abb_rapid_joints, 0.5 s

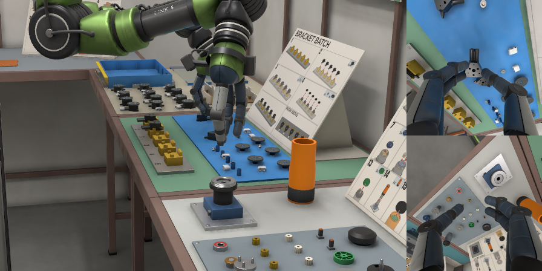R joints 29 -6 115 -42 -107 -99, 333 -441 993, 0 0 -100, 55 84 0, 38, tips 0 -28 145, 12 27 147, -12 27 147. L joints 1 -6 96 25 -58 137, 479 192 877, 0 1 -100, 83 -55 -1, 24, tips 0 21 145, 12 -18 146, -12 -21 147. Torso joints 778. Base. Camera 13 -1514 1311, 24 93 -28, 97 -25 2
T_ROB_R: MoveAbsJ [29.0,-6.5,115.3,-42.0,-106.9,-99.1], vmax, fine, tool0;
T_ROB_R: g_MoveTo 38.0;
T_ROB_R: Set_thumb [0.0,-28.2,145.5];
T_ROB_R: Set_index [11.5,26.9,146.6];
T_ROB_R: Set_middle [-11.5,26.9,146.6];
T_ROB_L: MoveAbsJ [1.4,-6.2,95.5,25.4,-57.6,137.3], vmax, fine, tool0;
T_ROB_L: g_MoveTo 23.7;
T_ROB_L: Set_thumb [0.0,21.3,144.7];
T_ROB_L: Set_index [11.5,-17.6,146.0];
T_ROB_L: Set_middle [-11.5,-21.4,146.7];
Set_torso [777.5];
Set_base [0.0,0.0,0.0];

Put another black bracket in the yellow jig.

T_ROB_R: g_MoveTo 38.4;
T_ROB_R: Set_thumb [0.0,-28.4,145.5];
T_ROB_R: Set_index [11.5,27.3,146.7];
T_ROB_R: Set_middle [-11.5,27.3,146.7];
T_ROB_L: MoveAbsJ [3.9,-9.1,98.8,41.4,-88.8,72.5], vmax, fine, tool0;
T_ROB_L: g_MoveTo 8.6;
T_ROB_L: Set_thumb [0.0,10.3,140.7];
T_ROB_L: Set_index [11.5,-9.6,143.0];
T_ROB_L: Set_middle [-11.5,-9.4,142.7];
Set_base [0.0,0.1,0.0];
